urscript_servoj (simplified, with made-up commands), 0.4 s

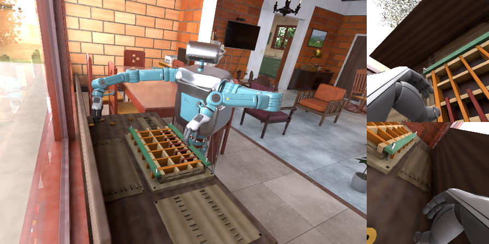R joints 94 42 -85 57 109 -56 -42, 674 -288 41, 0 0 -100, 66 75 0, 40, tips 15 19 124, 24 75 125, 7 74 126. L joints 131 71 -117 120 68 -62 55, 531 320 133, 0 0 -100, -100 0 0, 30, tips 15 -24 125, 24 -70 125, 7 -70 125. Torso joints 204. Base. Camera 1202 808 586, -71 -58 -40, -67 73 13
right: servoj([1.6354, 0.7291, -1.4867, 0.9915, 1.9017, -0.9690, -0.7365])
right: rq_move(147)
right: set_thumb([0.015, 0.019, 0.124])
right: set_index([0.024, 0.075, 0.125])
right: set_middle([0.007, 0.074, 0.126])
left: servoj([2.2856, 1.2413, -2.0368, 2.0874, 1.1938, -1.0750, 0.9578])
left: rq_move(175)
left: set_thumb([0.015, -0.024, 0.125])
left: set_index([0.024, -0.070, 0.125])
left: set_middle([0.007, -0.070, 0.125])
set_torso([0.204])
set_base([0.000, 0.000, 0.0000])

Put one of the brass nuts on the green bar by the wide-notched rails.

right: servoj([1.6386, 0.7297, -1.4899, 1.0014, 1.8959, -0.9669, -0.7253])
right: set_thumb([0.016, 0.019, 0.124])
left: servoj([2.2852, 1.2493, -2.0380, 2.0858, 1.1952, -1.0706, 0.9497])
left: set_thumb([0.015, -0.025, 0.125])
left: set_index([0.024, -0.069, 0.125])
set_base([0.009, -0.046, -0.0023])
